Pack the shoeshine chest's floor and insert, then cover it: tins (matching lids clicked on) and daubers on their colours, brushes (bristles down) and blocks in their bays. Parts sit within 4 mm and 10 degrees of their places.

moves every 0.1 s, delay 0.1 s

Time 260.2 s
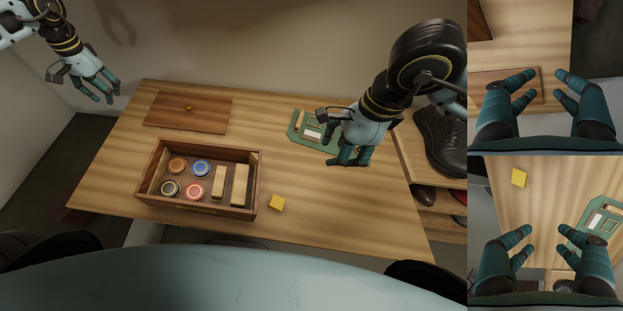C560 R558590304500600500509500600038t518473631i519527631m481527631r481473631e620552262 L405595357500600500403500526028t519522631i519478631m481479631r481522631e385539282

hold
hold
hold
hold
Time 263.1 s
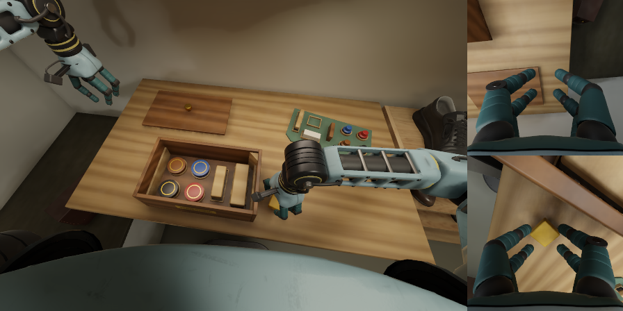C560 R531628287500600500466500594039t518472631i519527631m481527631r481473631e607572276 L405595357500600500403500525028t519522631i519478631m481479631r481522631e385539282

R502501500501501500500
R503504500
R503508500
R502510499500501500500
R501510499
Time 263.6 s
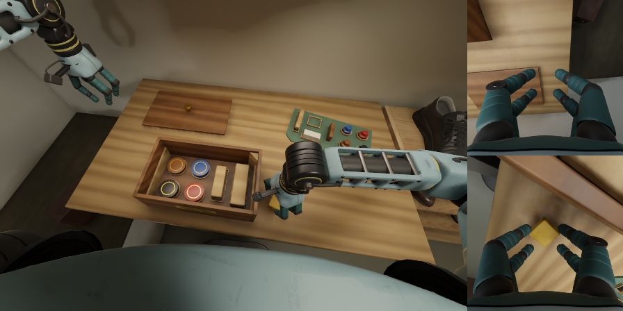C560 R532630287500600500467500594039t518472631i519527631m481527631r481473631e607572275 L405595357500600500403500525028t519522631i519478631m481479631r481522631e385539282

R500508499
R500505499
hold
hold
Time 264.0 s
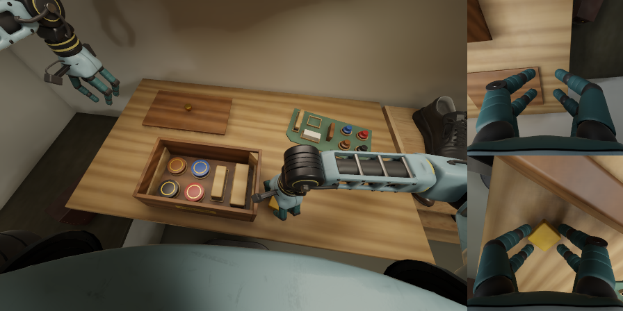C560 R532633287500600500468500595039t518472631i519527631m481527631r481473631e607573275 L405595357500600500403500525028t519522631i519478631m481479631r481522631e385539282

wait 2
R501500499t500512500i500488500m500488500r500512500
R501501499
Rt500512500i500488500m500488500r500512500
Rt500502499i500495498m500496499r500504498
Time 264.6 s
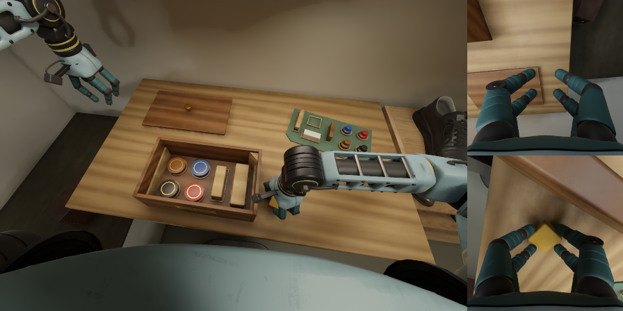C560 R532633287500600500468500595022t519481631i519519632m481520631r481481632e607573275 L405595357500600500403500525028t519522631i519478631m481479631r481522631e385539282

Rt500504497i500491496m500492496r500508496
R500500499t500507496i500487494m500487494r500513494
R500495499m500488495r500512495
R501489499i500489496m500490496r500512496
